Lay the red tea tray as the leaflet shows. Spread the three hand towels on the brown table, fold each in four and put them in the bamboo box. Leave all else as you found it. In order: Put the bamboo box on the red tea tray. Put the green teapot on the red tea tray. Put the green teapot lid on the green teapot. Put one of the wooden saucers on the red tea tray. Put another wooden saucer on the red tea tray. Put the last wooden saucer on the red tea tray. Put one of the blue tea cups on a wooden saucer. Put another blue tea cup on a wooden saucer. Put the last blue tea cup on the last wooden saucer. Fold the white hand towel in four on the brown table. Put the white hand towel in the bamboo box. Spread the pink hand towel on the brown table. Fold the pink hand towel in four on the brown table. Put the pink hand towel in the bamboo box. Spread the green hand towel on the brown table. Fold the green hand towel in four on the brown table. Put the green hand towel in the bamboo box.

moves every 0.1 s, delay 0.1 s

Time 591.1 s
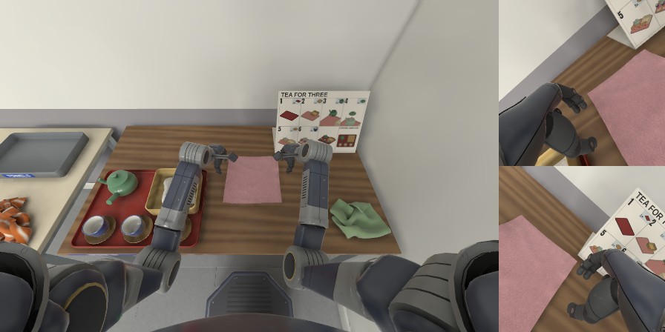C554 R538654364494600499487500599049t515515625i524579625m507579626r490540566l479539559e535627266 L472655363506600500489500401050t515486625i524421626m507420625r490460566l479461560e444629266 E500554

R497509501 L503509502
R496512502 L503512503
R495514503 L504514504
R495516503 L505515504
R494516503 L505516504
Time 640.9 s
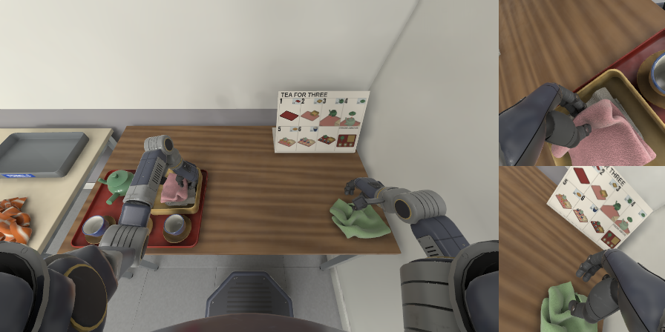C554 R589647322500600500500500600040t514519624i524574625m506574626r490541566l478539559e608601219 L432673349459591498409459496006t515463624i524441625m506442624r490457556l478458551e425620277 E500554

L503498500
L504498500500500502500
L504498499500500503500
L504499499500500503500
L502499499500500502500
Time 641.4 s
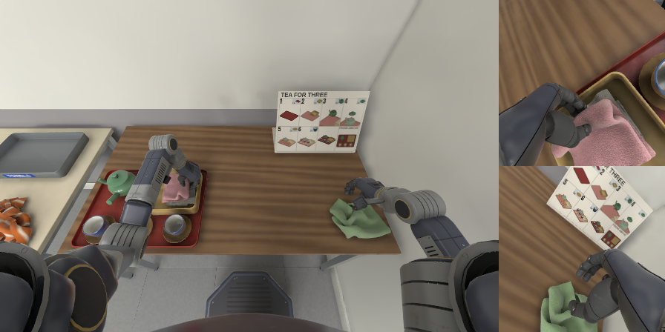C554 R589647322500600500500500600040t514519624i524574625m506574626r490541566l478539559e608601219 L434672349455589498411455496006t515463624i524442625m506442624r490457556l478458551e425620278 E500554

hold
L500499499t503472488
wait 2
Lt503476491i498510497m500510496
L500499499t502479492i498509497m500509496
L500498499t501484494i498507498m500506497r500501502l501501501
Lt500496498i499502499m499501499r500500504l501501503
L500498499t500505500i500496500m500495500r500502507l501502504
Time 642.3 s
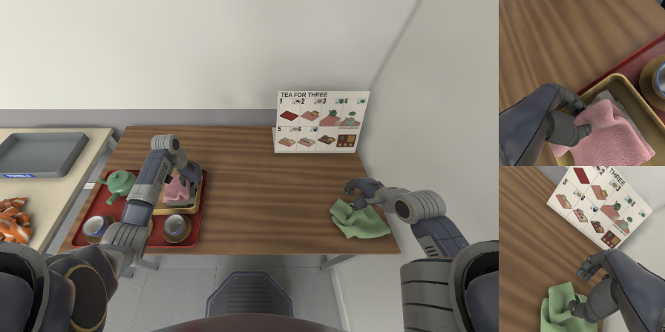C554 R589647322500600500500500600040t514519624i524574625m506574626r490541566l478539559e608601219 L435672350454589498411454496007t515463624i524441625m507442625r490457556l478458551e425620278 E500554

L500498499i500497500m500496501l501502507
L500497499t500508499i500493500m500493500r500501503
Li500496500r500500502l500501504
L500498499t500509500i500494500m500494500r500500502
Lt500504500m500495500
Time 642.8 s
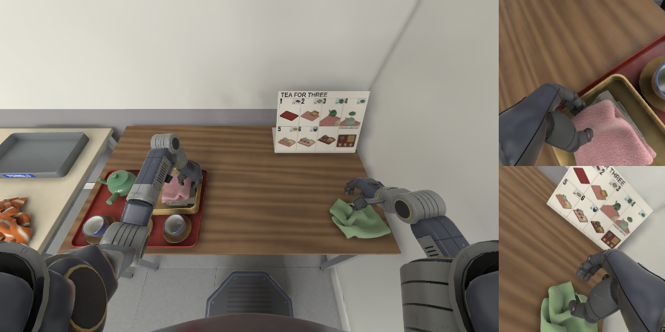C554 R589647322500600500500500600040t514519624i524574625m506574626r490541566l478539559e608601219 L435671350454589498411454496023t515472624i524434625m506435625r490459564l479461559e425620278 E500554

L500498499t500504500i500495500m500491500
Lt500503500i500496500m500491500r500501501
L500498499t500505500i500495500m500489500
Lm500491501
L500499499m500493501
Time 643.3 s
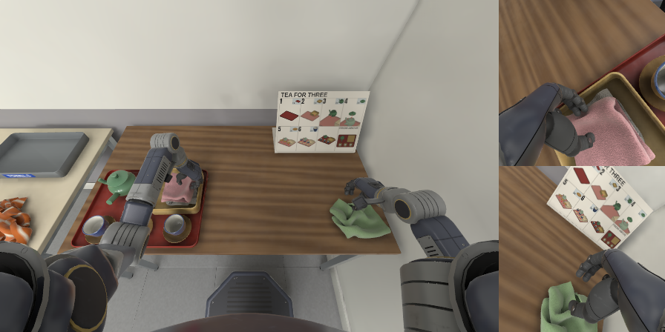C554 R589647322500600500500500600040t514519624i524574625m506574626r490541566l478539559e608601220 L435670350454589498411454496036t515479624i524428625m506427624r490460566l479461560e425620278 E500554

hold
Lm500497501
Lm500499500
Li500499500
L501497499
L502493499t500501500i500499500
L502488499i500499500
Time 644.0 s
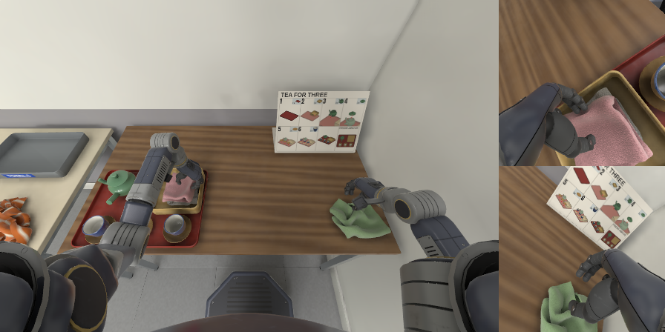C554 R589647322500600500500500600040t514519624i524574625m506574626r490541566l478539559e608601220 L435669349454589498411454496044t515482624i524424625m506421625r490460566l479461560e425620278 E500554

L503484499t500503500i500498500m500501500
L504482499
L506482499i500498500
L508482498501497499500i500499500
L509483497502494497500
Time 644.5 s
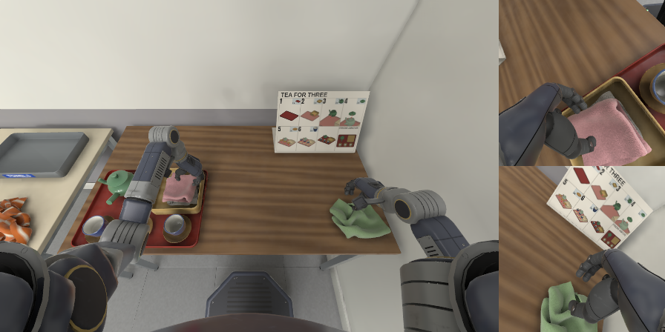C554 R589647322500600500500500600040t514519624i524574625m506574626r490541566l478539559e608601220 L437661349454589498411454496047t515484624i524422625m506421625r490460566l479461560e425619280 E500554

L511485496502491495500
L513486496501489494500
L514487496501488493500
L514488496502488493500
L514488496502489493500
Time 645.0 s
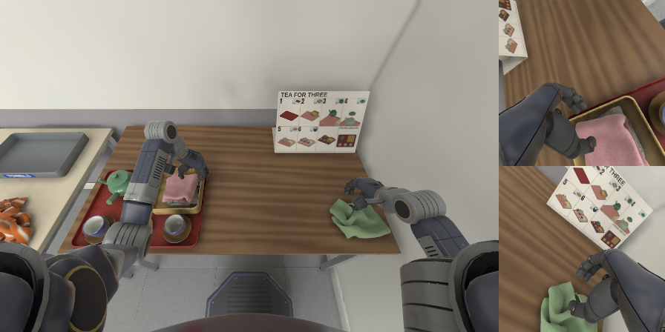C554 R589647322500600500500500600040t514519624i524574625m506574626r490541566l478539559e608601220 L444653348463593494410462479048t515485624i524422625m506421625r490460566l479461560e427621279 E500554

L514487495502489494500t500501500i500499500m500499500
L514487495502488494500
L513488495502489494500
L512489496501490494500
L510491497501492495500
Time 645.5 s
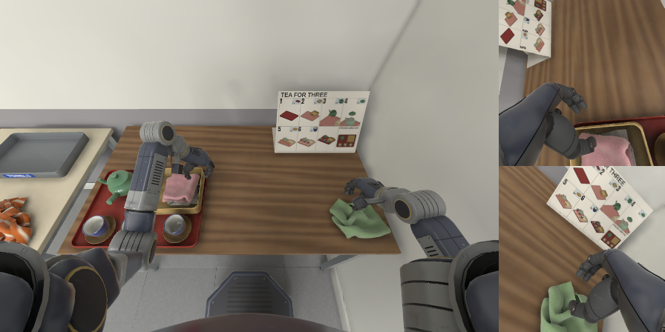C554 R589647322500600500500500600040t514519624i524574625m506574626r490541566l478539559e608601220 L453647346476597491413474459049t515485624i524421625m506421625r490460566l479461560e430623275 E500554

L507493497501494497500
L504495497501496498500
hold
L500499499500499499500
hold
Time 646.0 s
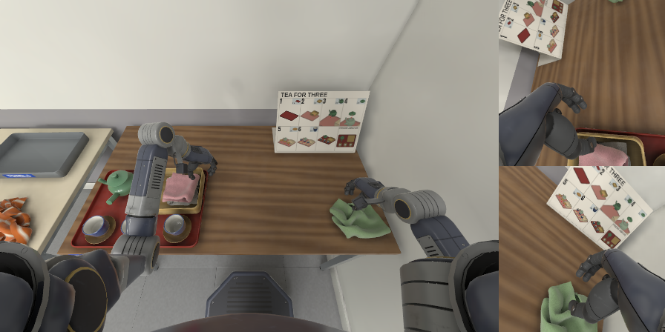C554 R589647322500600500500500600040t514519624i524574625m506574626r490541566l478539559e608602220 L457644345482598490416480450049t515485624i524421625m506421625r490460566l479461560e431624273 E500554

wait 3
L499500499
hold
hold
R500502500 L499500499
R501506501t501501500
R502509503
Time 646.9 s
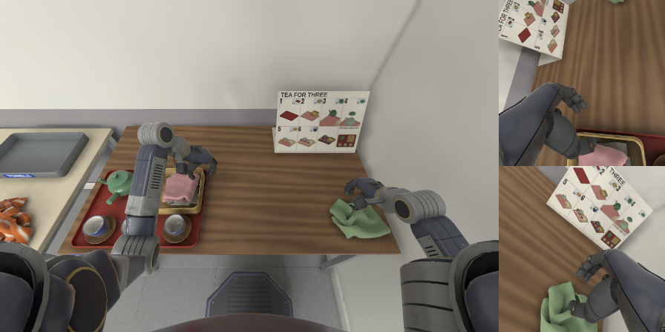C554 R589648322500600500500500600040t514519624i524574625m506574626r490541566l478539559e608602220 L457644345483598490416480449049t515485624i524421625m506421625r490460566l479461560e431624273 E500554

R503511504m500499500
R504514505
R504515505t500501500
R503515505i500499500
R504515506i500499500
